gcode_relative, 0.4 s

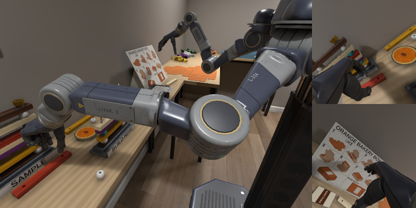R 568 -386 254, 9 -4 -99, 99 -7 10, 96, tips 15 -12 123, 21 106 124, 4 106 125, -13 107 122, -28 104 102. L 666 449 81, 7 -1 -100, -100 3 -7, 36, tips 15 -21 124, 23 -72 125, 6 -72 126, -9 -40 66, -21 -39 60. Base. Camera 258 695 412, 30 -84 -44, -94 -34 2

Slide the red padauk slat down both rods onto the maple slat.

T1 G91 G1 X0.4 Y0.2 Z-0.1
T2 G91 G1 X8.2 Y21.7 Z-20.2 A-0.1 B-1.3 C-0.1 S36.5
